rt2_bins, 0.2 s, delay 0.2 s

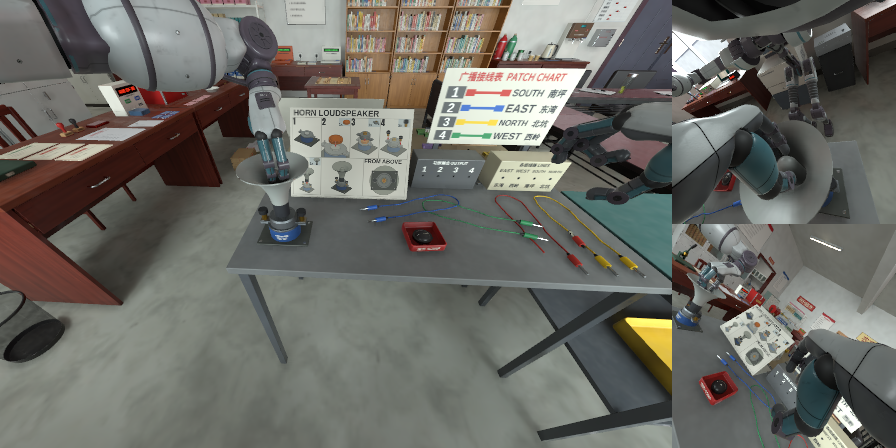R 661 -358 1076, 41 19 -89, 69 57 44, 38, tips 22 18 144, 22 98 145, 9 54 93. L 720 233 1014, -1 2 -100, 84 54 0, 31, tips 22 -33 152, 30 -84 154, 6 -85 154. Base. Camera 252 12 1273, 74 11 -66, 14 -99 0

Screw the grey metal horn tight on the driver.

0 128 128 128 128 128 128 174 128 128 128 128 128 128 128 128 128 127 127 128 128 128 210 182 127 128 129 128 128 128 128 128 128 128 128 128
